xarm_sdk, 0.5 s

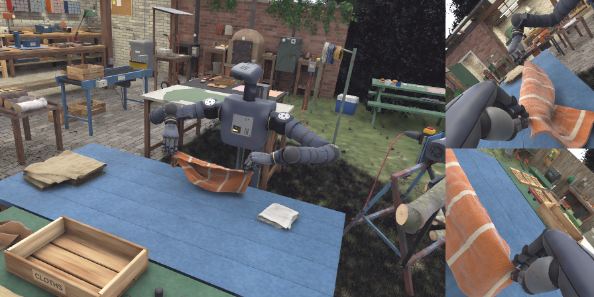R 517 -207 967, 11 8 -99, 82 56 14, 0, tips 14 38 124, 22 54 127, 3 52 127, -13 47 122, -28 49 109. L 501 185 965, 5 -47 -88, -9 88 -47, 0, tips 15 -43 124, 22 -55 127, 4 -42 123, -12 -47 122, -27 -49 109. Base. Camera 1820 582 1621, -86 -35 -38, -41 91 9
right.set_servo_cartesian([516.9, -206.8, 967.2, 172.1, -0.2, 124.6])
right.set_gripper_position(0)
right.move_thumb(13.5, 38.2, 124.2)
right.move_index(21.9, 53.9, 126.7)
right.move_middle(3.2, 52.5, 127.4)
right.move_ring(-12.8, 47.4, 121.6)
right.move_little(-27.6, 48.9, 109.3)
left.set_servo_cartesian([501.0, 185.0, 965.1, -151.9, -0.1, -174.3])
left.set_gripper_position(0)
left.move_thumb(15.0, -43.3, 124.2)
left.move_index(21.6, -55.3, 127.0)
left.move_middle(4.4, -41.9, 123.1)
left.move_ring(-12.4, -46.5, 121.9)
left.move_little(-27.1, -49.0, 109.4)
base.move(0.0, 0.0, 0.0)

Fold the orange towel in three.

right.set_servo_cartesian([568.6, -206.0, 922.5, 172.0, 0.0, 116.6])
right.move_thumb(20.8, 79.3, 100.1)
right.move_index(18.7, 25.9, 112.4)
right.move_middle(5.3, 35.9, 118.3)
right.move_ring(-12.8, 47.3, 121.6)
right.move_little(-27.0, 49.2, 109.2)
left.set_servo_cartesian([561.3, 186.1, 917.8, -152.0, -0.3, -174.8])
left.set_gripper_position(4)
left.move_thumb(21.4, -84.2, 97.9)
left.move_index(18.7, -26.0, 112.6)
left.move_middle(5.4, -34.9, 118.5)
left.move_ring(-12.4, -46.4, 121.9)
left.move_little(-27.5, -49.4, 109.4)
